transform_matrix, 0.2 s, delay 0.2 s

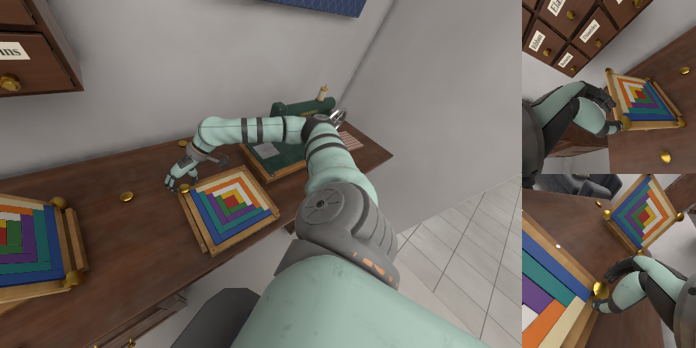R 485 -248 43, 1 4 -100, 33 94 4, 41, tips 13 12 104, 20 66 105, 5 66 105. L 466 129 305, 0 0 -100, -100 0 0, 25, tips 12 -21 104, 20 -59 105, 5 -58 105. Base. Head -54 41. Camera 165 -78 522, 27 -60 -75, -79 -58 18
right matrix: -0.944 0.328 0.012 0.485 0.329 0.943 0.042 -0.248 0.003 0.044 -0.999 0.043; gripper: 0.041; thumb: 0.013 0.012 0.104; index: 0.020 0.066 0.105; middle: 0.005 0.066 0.105
left matrix: 0.004 -1.000 0.002 0.466 -1.000 -0.004 0.000 0.129 0.000 -0.002 -1.000 0.305; gripper: 0.025; thumb: 0.012 -0.021 0.104; index: 0.020 -0.059 0.105; middle: 0.005 -0.058 0.105
base: 0.000 0.000 0.000
head: -0.949 0.722

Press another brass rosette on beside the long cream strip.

right matrix: -0.851 0.525 0.017 0.523 0.525 0.851 0.020 -0.273 -0.004 0.026 -1.000 0.079; gripper: 0.045; thumb: 0.013 0.010 0.105; index: 0.020 0.068 0.106; middle: 0.005 0.068 0.105
left matrix: 0.004 -1.000 0.003 0.466 -1.000 -0.004 0.001 0.129 -0.001 -0.003 -1.000 0.305
